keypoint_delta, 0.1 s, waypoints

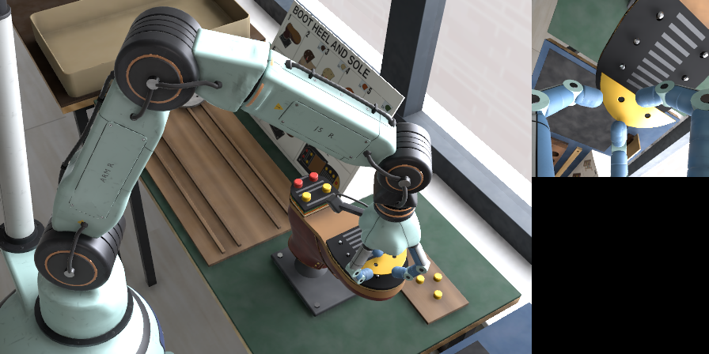R 192 902 671, 0 100 1, 83 -1 56, 37, tips 0 -28 133, 23 12 133, -23 11 132. Base. Camera 1947, 0 72 70, 100 -1 0

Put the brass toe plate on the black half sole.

R503504494512501506490501490t500502498i494497497m506498497 B500500500
